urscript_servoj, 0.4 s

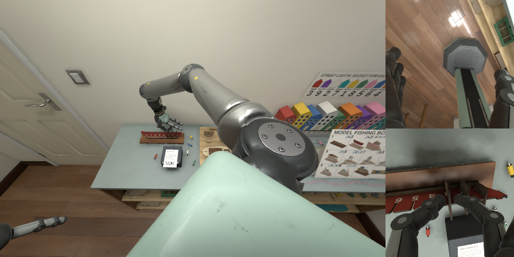R joints 89 33 -123 57 -68 15 -102, 602 -397 101, -11 -9 -99, -77 -62 14, 11, tips 0 -15 145, 23 98 133, 0 13 146, -23 100 132. L joints 126 45 -122 127 -71 16 -103, 432 222 303, 0 0 -100, 0 -100 0, 126, tips 0 76 145, 23 -74 147, 0 -74 147, -23 -74 147. Torso joints 839. Base. Head -51 49. Camera 106 -61 763, 41 -51 -75, -78 -63 0
servoj([1.5564, 0.5819, -2.1530, 0.9995, -1.1950, 0.2600, -1.7818]) # right
rq_move(233) # right
set_thumb([0.000, -0.015, 0.145]) # right
set_index([0.023, 0.098, 0.133]) # right
set_middle([0.000, 0.013, 0.146]) # right
set_ring([-0.023, 0.100, 0.132]) # right
servoj([2.1905, 0.7912, -2.1380, 2.2154, -1.2348, 0.2747, -1.7921]) # left
rq_move(0) # left
set_thumb([0.000, 0.076, 0.145]) # left
set_index([0.023, -0.074, 0.147]) # left
set_middle([0.000, -0.074, 0.147]) # left
set_ring([-0.023, -0.074, 0.147]) # left
set_torso([0.839])
set_base([0.000, 0.000, 0.0000])
set_head([-0.8886, 0.8498])

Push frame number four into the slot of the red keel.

servoj([1.6244, 0.7268, -2.1159, 1.1686, -1.2538, 0.2080, -1.6758]) # right
rq_move(213) # right
set_thumb([0.000, -0.020, 0.145]) # right
set_index([0.023, 0.102, 0.130]) # right
set_middle([0.000, 0.018, 0.146]) # right
set_ring([-0.023, 0.104, 0.129]) # right
servoj([2.1910, 0.7907, -2.1373, 2.2168, -1.2351, 0.2747, -1.7902]) # left
set_base([0.000, 0.000, -0.0002])
set_head([-0.8868, 0.8499])
